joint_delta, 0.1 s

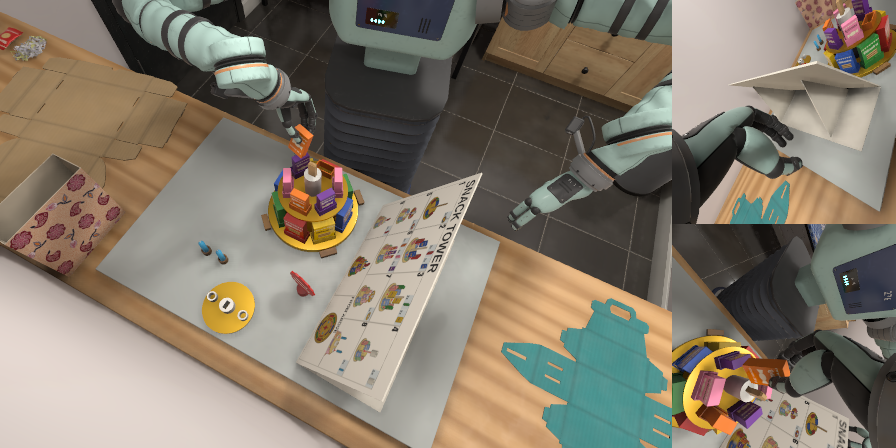R joints 73 67 -53 115 152 -99 -71, 386 -142 254, 29 26 -92, -90 41 -17, 11, tips 12 28 104, 19 52 105, 6 51 106. L joints 68 94 -63 115 119 -54 4, 460 289 240, 0 0 -100, -71 71 0, 25, tips 12 -21 104, 20 -58 105, 5 -58 105. Torso joints 267. Base. Camera 831 -9 825, -43 -5 -90, -20 98 4

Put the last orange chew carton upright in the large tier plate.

R518434476512486479497489t500513496i500495498m500493496 L500500500500500501500500t500500500i500500500m500500500 B500500500
